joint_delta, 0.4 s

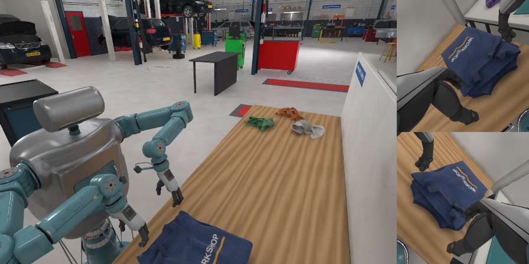R joints 98 36 -84 126 70 -92 84, 419 -98 964, -25 -2 -97, 96 7 -25, 70, tips 15 5 125, 21 89 126, 4 90 125. L joints 115 35 -102 124 76 -79 88, 425 97 967, -25 1 -97, -97 6 26, 70, tips 15 -4 124, 21 -89 125, 4 -89 125. Torso joints 262. Base. Camera 885 -444 1623, -43 78 -45, 88 48 -3

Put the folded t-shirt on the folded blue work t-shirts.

R533500505514491495512499t500500500i500500500m500500500 L521507512516479491513499t500500500i500499500m500500500 B500500500
